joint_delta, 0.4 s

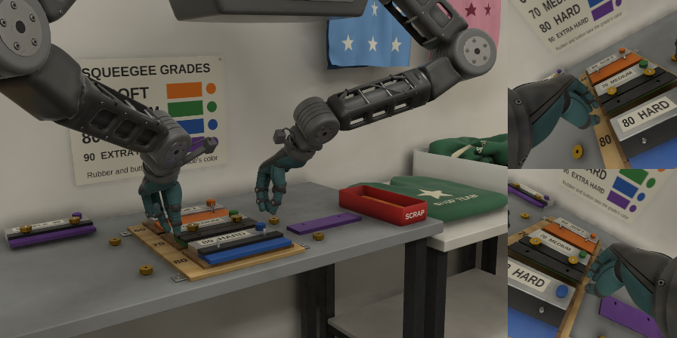R joints -33 41 -61 125 -51 -62 93, 119 -81 918, 1 17 -99, 100 -8 0, 13, tips 15 33 124, 23 61 126, 7 61 125, -10 40 66. L joints -48 46 -39 129 -43 -44 80, 135 140 918, -1 -17 -99, -100 8 0, 14, tips 15 -32 125, 23 -61 126, 7 -61 126, -10 -40 66. Torso joints 576. Base. Camera -773 578 1236, 80 -56 -21, -58 -82 -3

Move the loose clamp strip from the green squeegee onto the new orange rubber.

R512492501465501522512501t500500500i500500500m500500500r500500500 L513478497462491519506499t500500500i500500500m500501500r500500501 B500500500
